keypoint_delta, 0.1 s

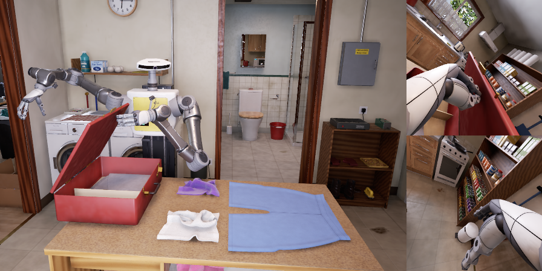R -941 377 1750, 0 100 0, -57 0 -82, 104, tips 9 -10 133, 25 112 135, 7 113 135, -11 113 131. L -409 339 1537, -99 10 -6, -6 1 100, 0, tips 18 -45 134, 25 -56 135, 6 -54 135, -11 -55 132. Base. Camera 729, 0 27 96, 100 -1 0

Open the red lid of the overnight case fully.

R500500500500500500500500500 L475485502499500501499500501t501498499i500501500m500500500r500499500 B500500500
